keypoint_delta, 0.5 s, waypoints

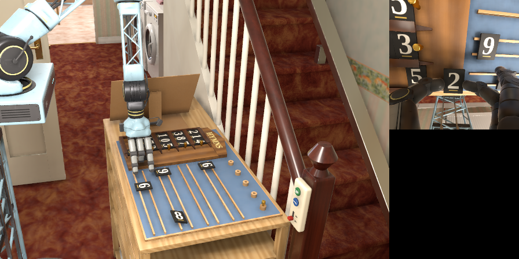R -195 884 1450, 2 100 -7, 31 -7 -95, 36, tips 0 -32 158, 30 99 174, 0 28 160, -30 99 174. Camera 936, 1 46 89, 100 -3 0

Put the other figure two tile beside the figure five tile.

R497521504503499487494501515t500504499i500500500m500494498r500499501
